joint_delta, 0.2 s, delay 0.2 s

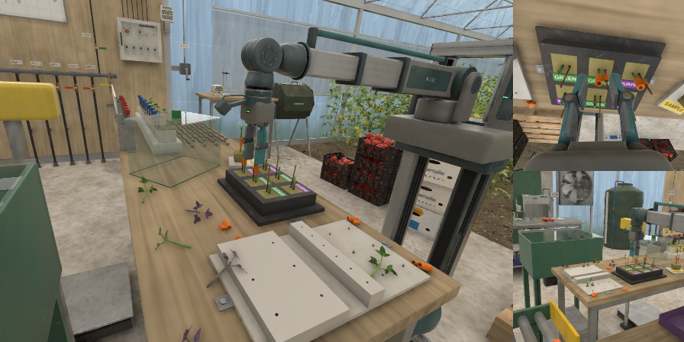R joints 0 92 146 144 0 -92 -9, 800 -2 980, 0 0 -100, 16 -99 0, 32. Torso joints 695. Camera 1099 543 1174, -46 -81 -35, -88 47 7

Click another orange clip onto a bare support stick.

R474483527527505518104498
